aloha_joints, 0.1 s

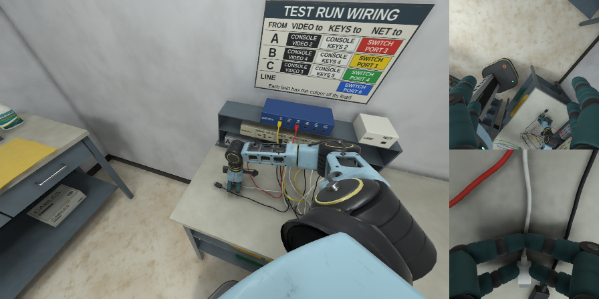R joints 30 63 -54 99 62 -76 -98, 412 -345 -2, -3 -2 -100, -64 77 0, 0, tips 19 -5 109, 19 7 109, -19 13 108, -19 -13 108. L joints 148 17 -146 40 -33 115 -17, 501 277 574, 0 0 -100, 91 -43 0, 112, tips 19 66 131, 19 -66 131, -19 -66 131, -19 66 131. Torso joints 764. Base. Head -38 45. Camera 118 -51 647, 56 -44 -71, -62 -79 0
[2.579, 0.293, -2.544, 0.699, -0.584, 2.007, -0.298, 1.00, 0.019, 0.066, 0.131, 0.019, -0.066, 0.131, -0.019, -0.066, 0.131, -0.019, 0.066, 0.131, 0.517, 1.095, -0.943, 1.728, 1.083, -1.334, -1.711, 0.00, 0.019, -0.005, 0.109, 0.019, 0.007, 0.109, -0.019, 0.013, 0.108, -0.019, -0.013, 0.108, 0.764, 0.000, 0.000, 0.000, -0.664, 0.785]

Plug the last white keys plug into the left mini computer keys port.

[2.581, 0.294, -2.544, 0.702, -0.584, 2.006, -0.297, 1.00, 0.019, 0.066, 0.131, 0.019, -0.066, 0.131, -0.019, -0.066, 0.131, -0.019, 0.066, 0.131, 0.544, 1.146, -0.910, 1.800, 1.131, -1.394, -1.697, 0.00, 0.019, 0.008, 0.097, 0.019, -0.012, 0.091, -0.019, -0.004, 0.094, -0.019, 0.003, 0.094, 0.764, 0.000, 0.000, 0.000, -0.663, 0.785]
